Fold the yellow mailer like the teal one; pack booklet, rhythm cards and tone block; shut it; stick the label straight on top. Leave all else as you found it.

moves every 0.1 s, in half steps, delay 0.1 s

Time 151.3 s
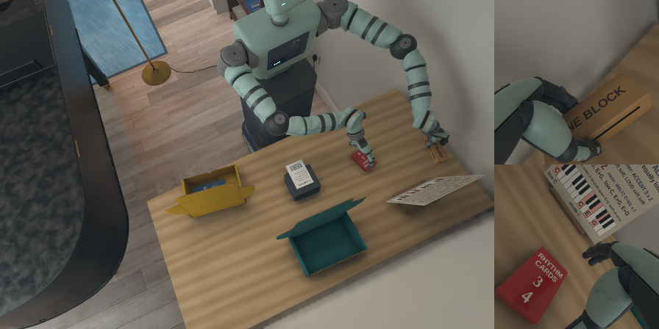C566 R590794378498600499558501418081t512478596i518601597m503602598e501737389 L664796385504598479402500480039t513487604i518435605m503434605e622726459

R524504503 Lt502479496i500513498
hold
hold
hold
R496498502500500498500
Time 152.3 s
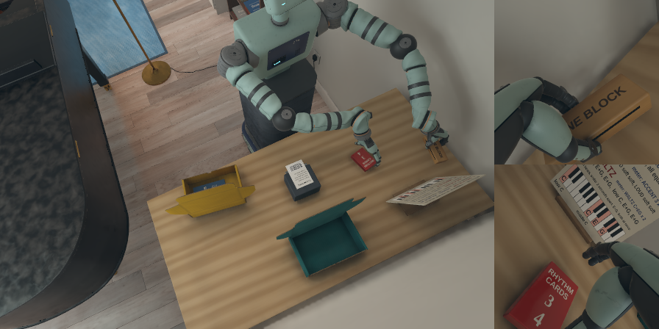C566 R595796379500600500558500419081t512478596i518601597m503602598e507738394 L664796385504598479402500480039t513487605i518435605m503434605e622726459

hold
hold
R500534502
R500570502t501502502i500498502m500497502 Lt502476494i500515497m500508498
R498562500t501503502i500498501m500499500
R496536500t501511505i500493503m500496501
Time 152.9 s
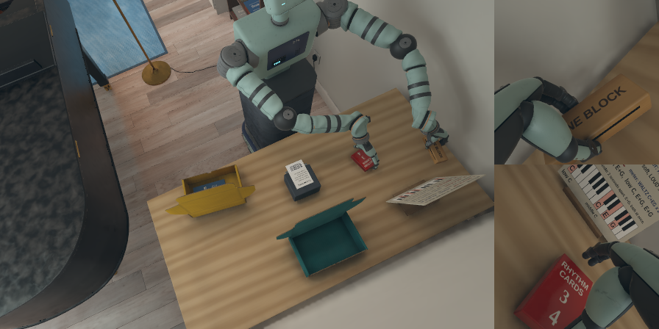C566 R595806379499600500558501419081t513478597i518601597m503600599e508743397 L664796385504598479402500480039t513486605i517435605m504434605e622726459

R496514502t500502501i500498501m501500500 Lt501477494
Rt500508503i500493503m500497501
R496496502t500515504i499489504m500494502
Rt500496498i500501500m500500501
Rt500497500i500505498m500496504
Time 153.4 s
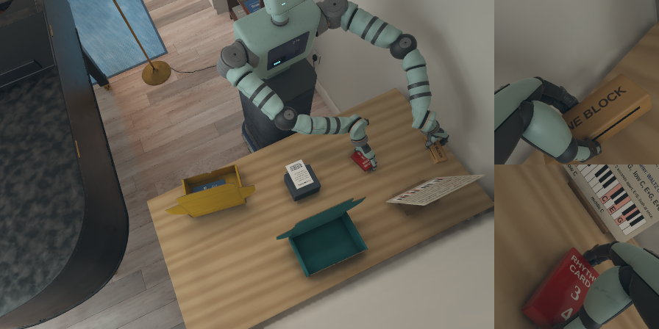C566 R595809379500600500558500419081t513490602i518592601m503596600e509746399 L664795385504598479402500480039t513486604i518435605m503434605e622726459

Rt500490497i500506498m500492505
Rm500489505
Rt500496498m500489503
Rt500510503i500492503m500499500
Rt500523506i500484505m500497500
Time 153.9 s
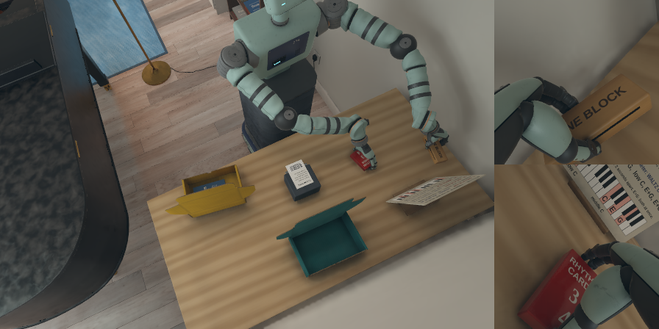C566 R595809379500600500558500419081t513480599i518598599m503586605e509746399 L664796385504598479402500480039t513486604i518435605m503434605e622726459

Rt500532506i500479506m500494500
Rt500525504m500490500
Rt500525503i499482504m500484501
hold
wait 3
R496496502 L492490502
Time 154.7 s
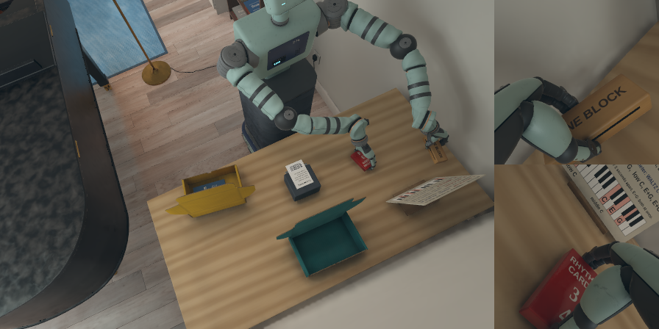C566 R595809379500600500558500419081t513489602i517589603m503588605e509745399 L664796385504598479402500480039t513486604i518435605m503434605e622726459

R496484502 L464472502500510500500
R496468502e500480492 L432454505498522500500
R496442502 L418442506498526500500
R490424502 L416440506500526500500
R462432496500502500500 L418442506500526500500
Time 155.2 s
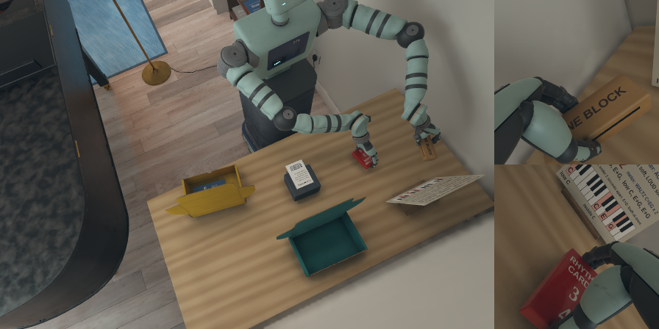C566 R595801379500600500558500419081t513490602i517589603m503589605e508741396 L650786386501598478400500496039t513486604i518435605m503434605e626718464

R432448491 L418444504498526500500
R416456490500504500500t499524502m501483501e427478444 L416446502498528500500t503477495i500514497e501464512
R412458490e426474452 L414448504500528500500
R412460490500504500500e426474458 L412456506500528500500
R414464490t498522502i500481504 L410464506500530500500
